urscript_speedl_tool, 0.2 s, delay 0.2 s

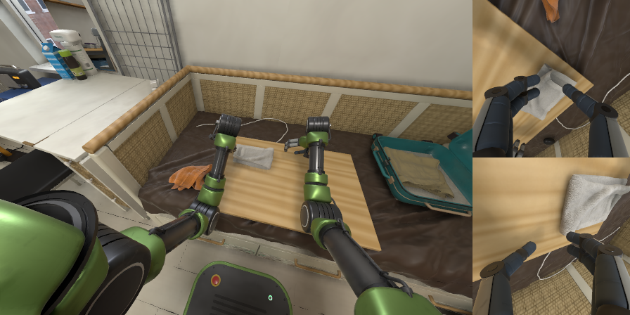R 295 599 589, -39 84 38, -89 -45 7, 47, tips 0 -33 145, 12 32 147, -12 32 146. L -33 551 577, 7 97 21, -32 -18 93, 35, tips 0 26 145, 12 -25 146, -12 -25 146. Base. Head 14 48. Camera 719, 0 74 67, 100 0 0

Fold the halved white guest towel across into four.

speedl(in_tool([0.000, 0.000, 0.000, 0.00, 0.00, 0.00]), a=5) # right
rq_move(159) # right
set_thumb([0.000, 0.000, 0.000]) # right
set_index([0.000, 0.000, 0.000]) # right
set_middle([0.000, 0.000, 0.000]) # right
speedl(in_tool([-0.032, 0.048, 0.037, 0.28, -0.07, -0.58]), a=5) # left
rq_move(185) # left
set_thumb([0.000, 0.000, 0.000]) # left
set_index([0.000, 0.000, 0.000]) # left
set_middle([0.000, 0.000, 0.000]) # left
set_base([0.000, 0.000, 0.00])
set_head([0.00, 0.00])
